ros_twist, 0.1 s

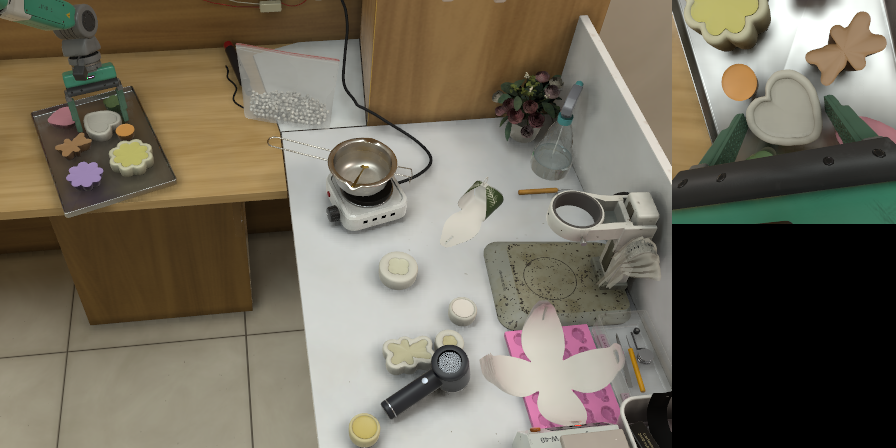R -62 254 22, 11 -41 -90, -97 -25 0, 93. Base. Camera 254 -1142 1248, 10 64 -76, 99 -13 2

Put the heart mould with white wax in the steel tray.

twist: {linear: {x: -0.003, y: 0.000, z: 0.029}, angular: {x: 0.00, y: 0.00, z: 0.00}}
gripper: {position: 0.093}
cmd_vel: {linear: {x: 0.000, y: 0.000}, angular: {z: 0.00}}
